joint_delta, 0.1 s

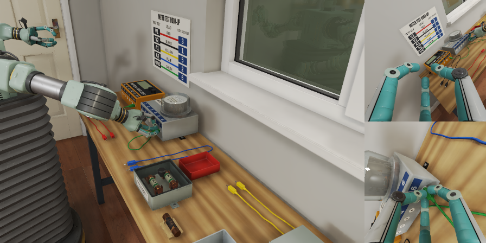R joints 72 73 -108 126 26 -84 -48, 495 -436 813, 77 -33 -55, -51 22 -83, 6, tips 0 -4 141, 14 5 146, -12 6 145. L joints 12 66 11 136 -101 48 -104, 442 233 1106, 67 -73 -15, -74 -67 0, 28, tips 0 22 147, 19 -11 146, -19 -11 146. Torso joints 298. Base. Camera -246 -1243 1397, 67 59 -45, 66 -75 0

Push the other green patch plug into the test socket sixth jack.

R505520501529484504485507t500495501i502503500m497502500 L496500505502500500501500t500500500i500500501m500500501 B500500500
